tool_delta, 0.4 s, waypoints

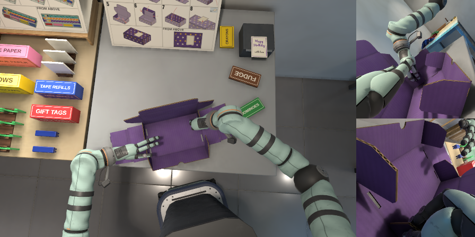R 78 931 164, 8 95 30, -98 13 -16, 0, tips 12 32 104, 17 41 105, 3 43 105. L -131 908 54, 44 89 9, -79 43 -43, 24, tips 50 -86 62, 22 -120 82, 3 -125 89. Base. Camera 1745, 0 98 19, 100 0 0

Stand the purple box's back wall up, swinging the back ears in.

R501499503500501500500t508526487i499482491m501495498 L504516532500500500501t498499500i500500499m500496497 B500500500
